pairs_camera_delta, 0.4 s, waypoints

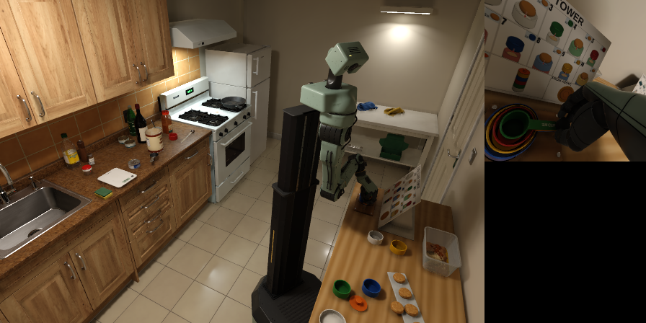R 772 234 1827, 0 86 51, 56 43 -71, 24, tips 20 34 149, 32 76 151, 8 78 150, -14 51 67. Base. Camera 2085, 1 -86 -52

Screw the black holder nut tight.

position x=+0 y=+0 z=-1 rotation rx=+0.0 ry=-0.4 rz=+0.0 grip=+18 thumb thumb_x=+0 thumb_y=-9 thumb_z=+0 index index_x=-1 index_y=+12 index_z=+0 middle middle_x=+0 middle_y=+8 middle_z=+0 ring ring_x=+0 ring_y=-3 ring_z=+7
